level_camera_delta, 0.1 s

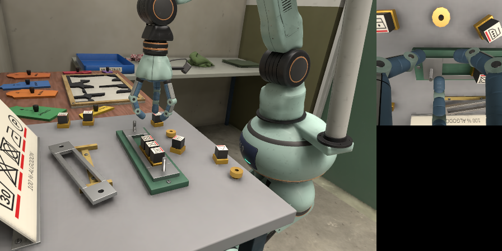R -71 245 639, 1 100 -3, -2 -3 -100, 44, tips 0 -30 146, 26 15 147, -26 15 147. Base. Camera 323, 3 39 92, 100 -8 0

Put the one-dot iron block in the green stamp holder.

R501506559502534499500t500500500i500500500m500500500 B500500500
